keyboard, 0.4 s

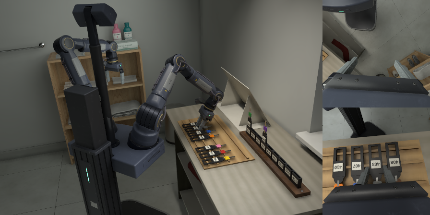R 153 927 1663, -49 87 -10, -20 0 98, 39. L -346 683 1899, 0 100 0, -84 0 54, 110. Base. Camera 955, -3 43 90, 100 8 0

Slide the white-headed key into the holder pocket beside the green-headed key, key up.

R> r9 x10
